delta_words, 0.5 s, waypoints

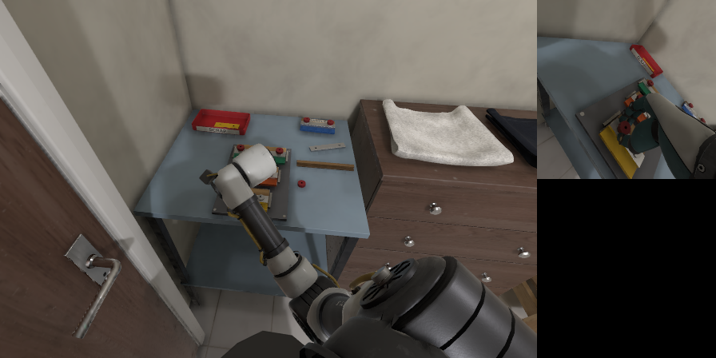R -68 552 485, -1 100 0, -31 0 95, 17, tips 14 31 124, 24 62 126, 6 64 126, -10 42 56, -22 42 51. Base. Head -39 44. Camera 611, 1 71 70, 100 -2 0

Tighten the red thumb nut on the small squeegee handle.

R down 1 tipnear 1 cw 59 tipright 1 close 15t502521493i498489497m500491497r500500500l501499501 B500500500 E501500
